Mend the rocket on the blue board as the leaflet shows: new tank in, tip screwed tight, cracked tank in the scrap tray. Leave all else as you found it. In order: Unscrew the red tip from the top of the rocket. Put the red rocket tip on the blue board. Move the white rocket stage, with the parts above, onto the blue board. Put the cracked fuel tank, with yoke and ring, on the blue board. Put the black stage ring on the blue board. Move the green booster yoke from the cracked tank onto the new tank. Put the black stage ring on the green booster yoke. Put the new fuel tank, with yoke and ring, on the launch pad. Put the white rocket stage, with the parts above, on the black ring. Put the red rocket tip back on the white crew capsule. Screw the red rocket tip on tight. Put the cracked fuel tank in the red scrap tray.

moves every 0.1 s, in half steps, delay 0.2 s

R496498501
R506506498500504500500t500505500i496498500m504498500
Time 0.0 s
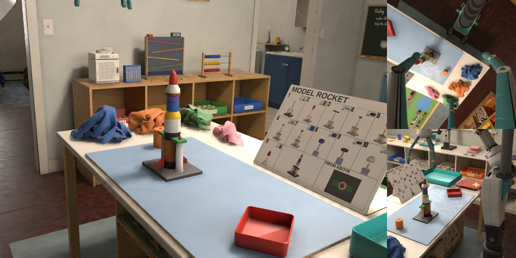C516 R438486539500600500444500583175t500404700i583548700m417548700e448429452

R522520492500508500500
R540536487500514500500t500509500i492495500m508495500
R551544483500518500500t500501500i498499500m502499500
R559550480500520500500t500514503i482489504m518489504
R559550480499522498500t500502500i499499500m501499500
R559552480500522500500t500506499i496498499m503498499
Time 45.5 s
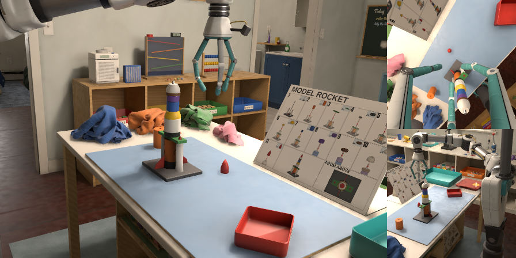C516 R516541520501600501416501445057t500465700i530518700m470518700e478474439

R362468507501596502500
R384496505501568502500
R418516503499542503500
R454518502
R477512502
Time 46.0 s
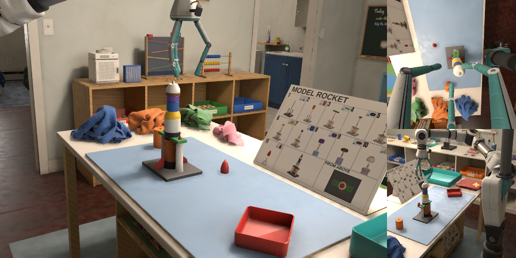C516 R492532522501600500400501509061t500463700i532518700m468518700e475466435

hold
R494500500500500500500
hold
hold
hold
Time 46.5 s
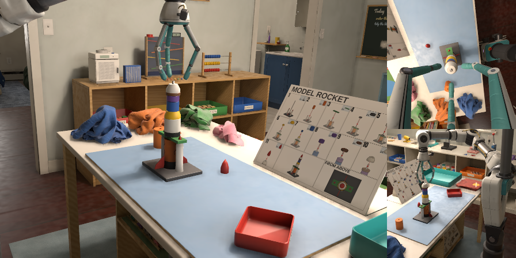C516 R486534522500600500401500517061t500463700i532518700m468518700e475466434

R498516501
R498538501
R498562501
R498574501
R497580499
R496584500
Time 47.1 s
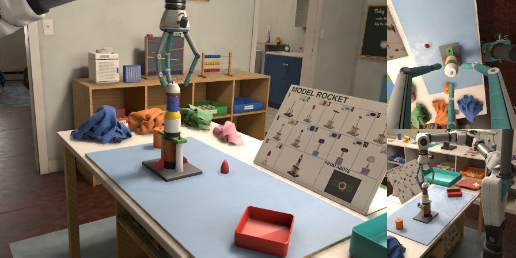C516 R486541522500600500401500517061t500463700i532518700m468518700e476468434

R496586500e509532496
R496586501e510536503
R498584501e509534501
R496582501
R498566501
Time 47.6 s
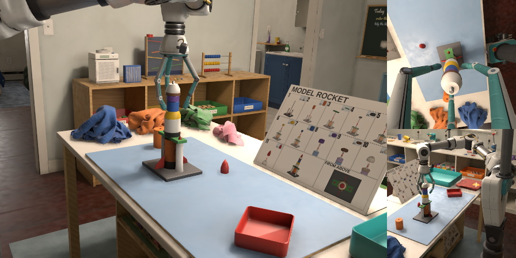C516 R486558522500600500401500517061t500463700i532518700m468518700e478475434

R496550500
R496528500
hold
hold
Rt500504500i497499500m503499500
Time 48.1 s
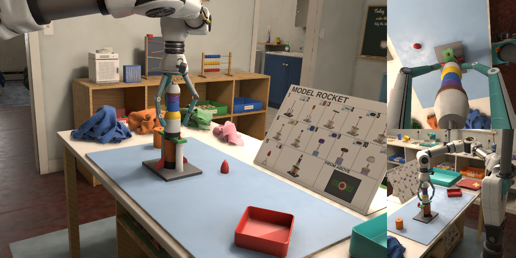C516 R486570522500600500401500517061t500463700i532518700m468518700e480480435

R498498501t500506500i495497500m505498500
Rt500506500i495497500m505498500
Rt500506500i495497500m505497500
Rt500502499i498499499m501499499
Rt500506498i492496498m507496498
